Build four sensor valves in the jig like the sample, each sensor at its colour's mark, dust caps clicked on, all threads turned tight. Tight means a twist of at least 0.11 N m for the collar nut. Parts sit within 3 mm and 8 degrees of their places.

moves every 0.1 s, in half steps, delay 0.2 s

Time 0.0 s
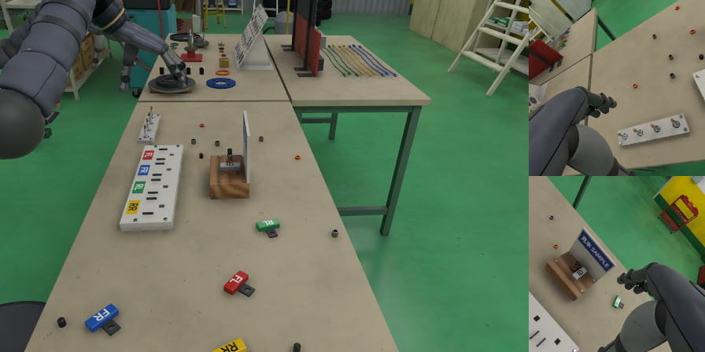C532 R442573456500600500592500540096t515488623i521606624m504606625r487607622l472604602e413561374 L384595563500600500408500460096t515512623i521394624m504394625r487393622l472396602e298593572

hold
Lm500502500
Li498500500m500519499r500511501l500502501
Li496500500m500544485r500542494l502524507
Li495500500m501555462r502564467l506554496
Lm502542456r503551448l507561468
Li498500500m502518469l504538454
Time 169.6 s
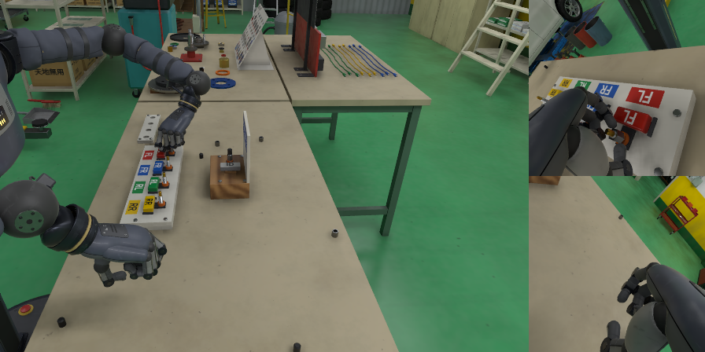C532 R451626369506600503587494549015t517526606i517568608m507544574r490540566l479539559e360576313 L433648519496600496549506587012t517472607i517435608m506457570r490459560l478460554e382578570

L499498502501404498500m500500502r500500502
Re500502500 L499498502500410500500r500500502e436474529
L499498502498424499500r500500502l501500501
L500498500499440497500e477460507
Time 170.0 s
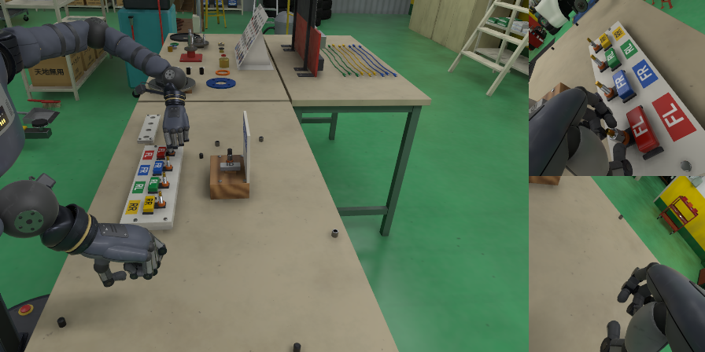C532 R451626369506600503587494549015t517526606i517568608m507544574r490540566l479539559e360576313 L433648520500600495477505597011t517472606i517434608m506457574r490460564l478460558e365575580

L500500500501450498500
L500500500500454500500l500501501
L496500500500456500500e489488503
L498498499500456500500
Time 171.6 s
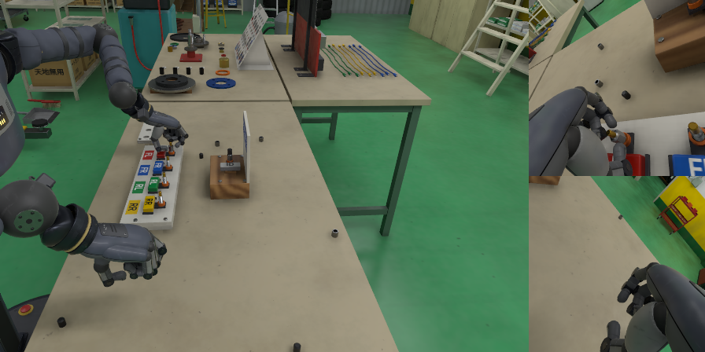C532 R451626369506600502587494549015t517526606i517568608m507544574r490540566l479539559e360576313 L433647521505600502422505438011t517472606i517434608m506457574r490460566l478461560e375581574

L498502499501474503500
hold
hold
hold
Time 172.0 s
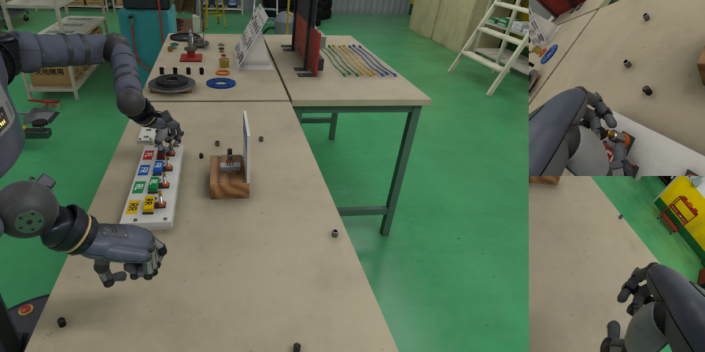C532 R451626369506600503587494549015t517526606i517568608m507544574r490540566l479539559e360576313 L432648520503600505453506412011t517472606i517434608m506457574r490460566l478461560e385584567

hold
hold
L501498498
hold
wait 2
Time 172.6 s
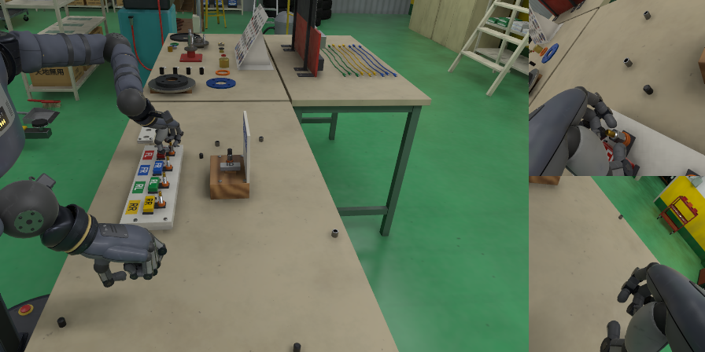C532 R451626369506600503587494549015t517526606i517568608m507544574r490540566l479539559e360576313 L432647520502600505453505412011t517472606i517434608m506457574r490460566l478461560e385584566

Lt500495500i500505500
L500500500500502500500
Li501505500
L500500500500502500500i501505500
L500500500500522500500t500499500i501505500
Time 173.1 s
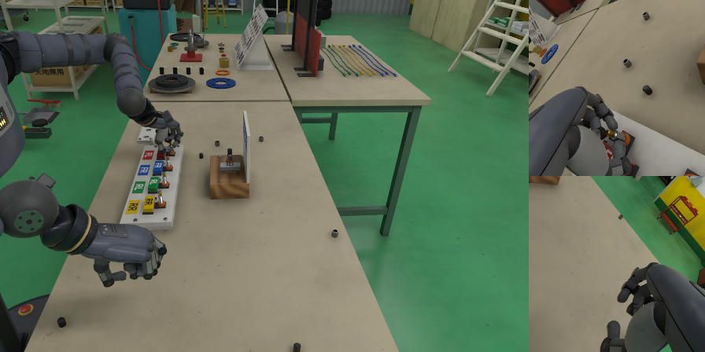C532 R451626369506600503587494549015t517526606i517568608m507544574r490540566l479539559e360576313 L432647520502600505452505412006t517468606i518438608m506457574r490460566l478461560e385584566

L499502502500548500500t500502499i500502499e465482530
L499502502500574500500t501498498i501504497m500500498r500500499l500500499
L501502503498592499500t501493496i501506495m500500497r500500497l501500497e419472556
L502500501498602499500t501491496i501507496m500500497
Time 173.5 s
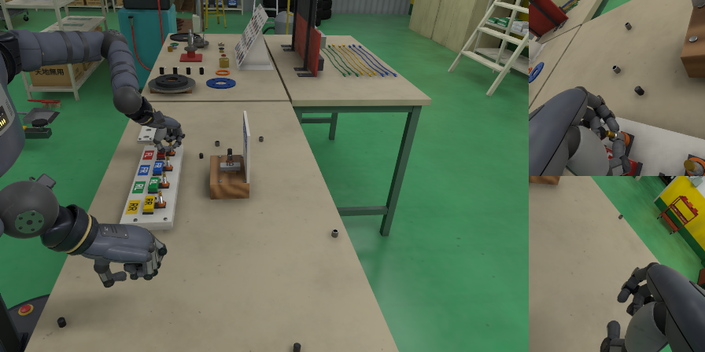C532 R451626369506600503587494549015t517526606i517568608m507544574r490540566l479539559e360576313 L432647520503600504433505426005t517469606i518441608m506457574r490460566l478461560e382582569

L502500501498604499500t500491496i501509496m500500497r500500497l501499497e404472549
L502500501498600499500t501491496m500500497r500500497l501499497
Re500504500 L503500499498596499500m500500497e439468523
L503500499498580499500m500500497r500500497l500500498e468458511
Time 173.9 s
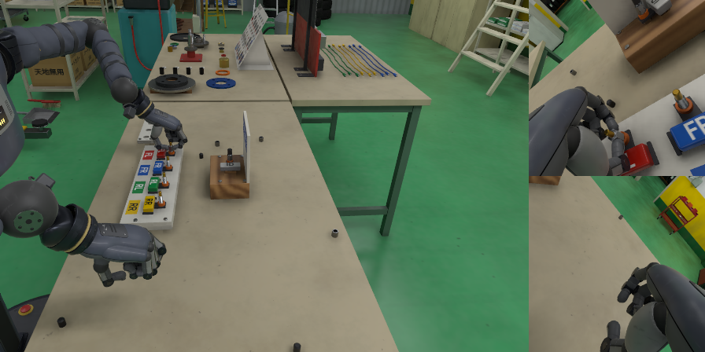C532 R450626369506600503587494549015t517526606i517568608m507544574r490540566l479539559e360576313 L433648520505600501401505491003t517467606i518442607m506456571r490460562l479461556e364577580

L503500499498560499500
L503500499498548499500m500500497r500499497l500500498
L501500498498546499500
L502500501500544500500m500500497l500499498
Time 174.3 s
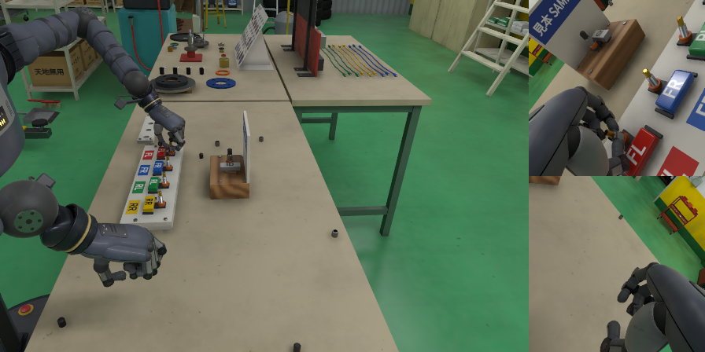C532 R451626369506600503587494549015t517526606i517568608m507544574r490540566l479539559e360576313 L433648520505600498412505547003t517467606i518442608m506456567r490460559l479460553e357567583

L503500499500542500500m500499498r499499498e517480492
L503500499500540500500e504518500
L501500498500540500500
L500500500498540499500m500499499r500498499l500499499
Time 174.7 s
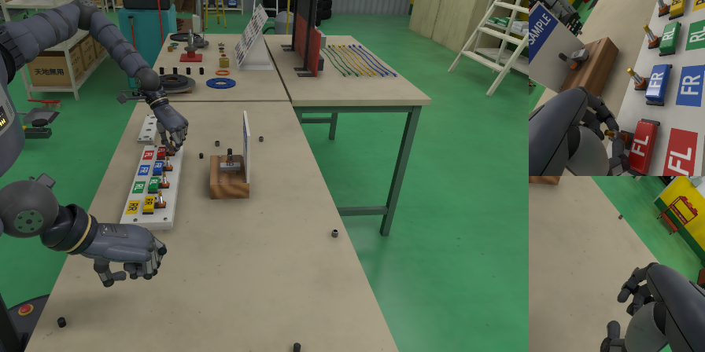C532 R451626369506600503587494549015t517526606i517568608m507544574r490540566l479539559e360576313 L433648520504600497428505569003t517467606i518442608m506456564r490459557l478459552e359562581

L501500498500544500500
L501500498499560502500
L499500497499580502500
L500502496498592499500
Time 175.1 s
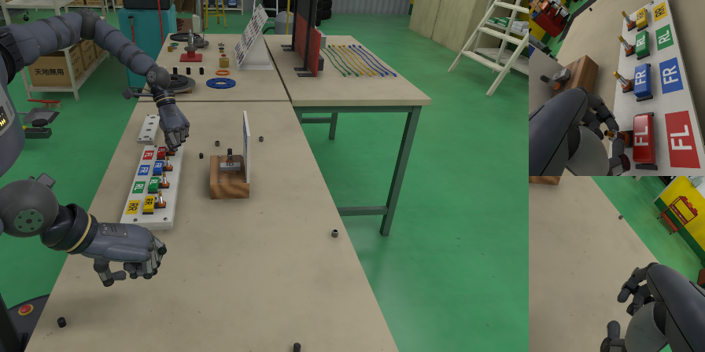C532 R450626369506600502587494549015t517526606i517568608m507544574r490540566l479539559e360577313 L433648520503600496453505588004t518467606i518442608m506455563r490457556l478458551e360570582

L500502496500600500500e579522459
L498500496500604500500
L498500496500606500500e590506440
L498502496502606501500
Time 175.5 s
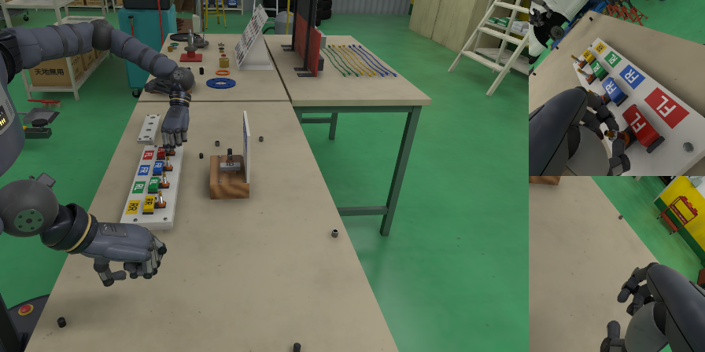C532 R451626369506600502587494549015t517526606i517568608m507544574r490540566l479539559e360576313 L433648519499600494528506596004t518467607i518442608m506455563r490457556l478458550e376577574

L498500496502604501500
L497500498502604501500e568494434
L497500501503604499500
L497500501504592500500
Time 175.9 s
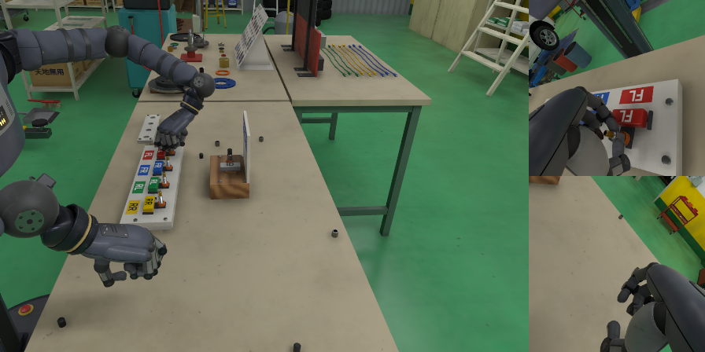C532 R451626369506600502587494549015t517526606i517568608m507544574r490540566l479539559e360576313 L433648519496600495581506558004t518467607i518442608m506455563r490457556l478458550e388578564

L497500501504572500500e529492464
L499500502504544500500
L499500502503520499500
hold
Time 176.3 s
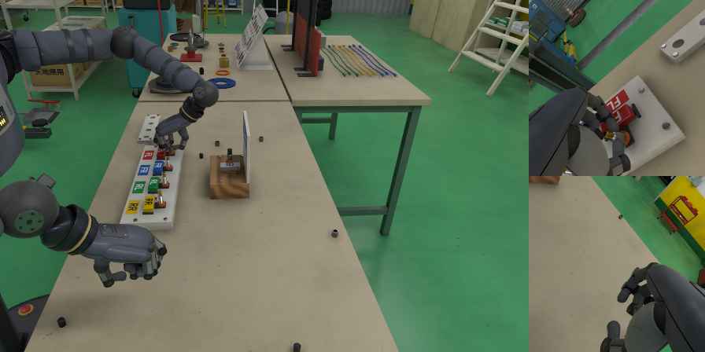C532 R451626369506600502587494549015t517526606i517568608m507544574r490540566l479539559e360576313 L432648519494600499600506500004t518467607i518442608m506455563r490457556l478458550e398576553

hold
hold
hold
Lt500494497i501505498
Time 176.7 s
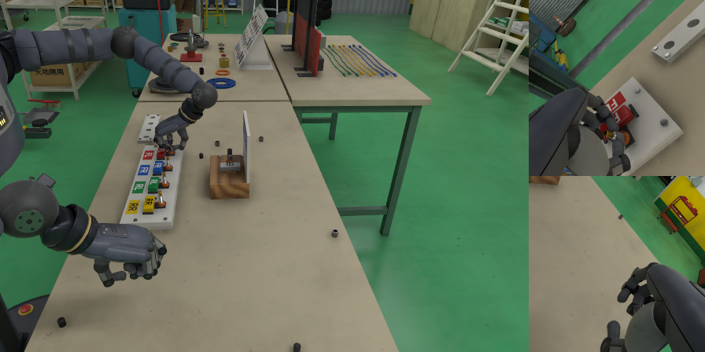C532 R451626369506600503587494549015t517526606i517568608m507544574r490540566l479539559e360576313 L432648519494600500600506497004t518467607i518442608m506455563r490457556l478458550e398576553

L500500500500494500500t500499499i500501499
L502500501500476500500t500501500i500499500
L502500501500454500500t500503501i500498500e487504518
L502500501500428500500t500504501i499497500
L501500503500408500500t500505500i499494500m500500501r500501501l500500501e458508549
L501500503500398500500t500503499m500501505r500502504l500501503
